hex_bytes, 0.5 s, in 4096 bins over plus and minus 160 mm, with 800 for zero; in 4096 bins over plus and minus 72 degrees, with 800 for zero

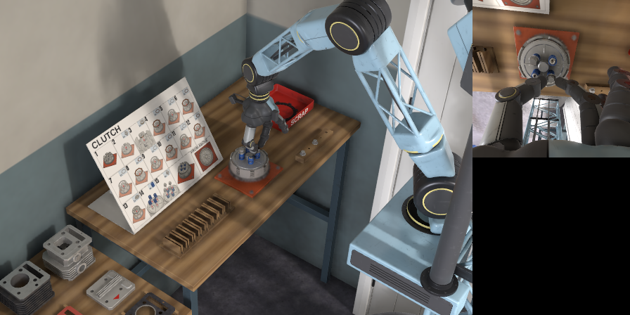R 78 1367 1676, 0 100 0, 58 0 82, 14, tips 0 -20 176, 30 109 169, 0 17 178, -30 110 169. Base. Camera 1486, 1 65 76, 100 -1 0

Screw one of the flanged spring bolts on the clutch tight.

8027FD7FA7FB80C246E6A8008008008008687B580080E8008008567B7800800800
